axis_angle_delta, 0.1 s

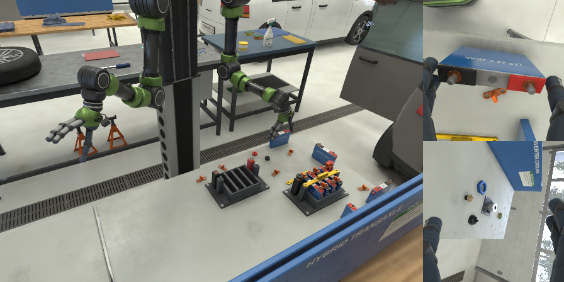R 337 -672 388, 44 -76 -47, 24 -41 88, 126, tips 0 -75 146, 12 74 147, -12 74 147. L 419 326 82, 0 0 -100, 15 99 0, 126, tips 0 75 145, 12 -74 147, -12 -74 147. Base. Camera 1108 -736 911, -62 51 -60, 62 79 3

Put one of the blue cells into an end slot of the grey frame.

right position: 0.0 0.0 0.0; index: 0.0 0.0 0.0; middle: 0.0 0.0 0.0
left position: 0.0 0.0 0.0; gripper: 10.9; thumb: 0.0 -1.2 0.0; index: 0.0 1.2 0.0; middle: 0.0 1.2 0.0
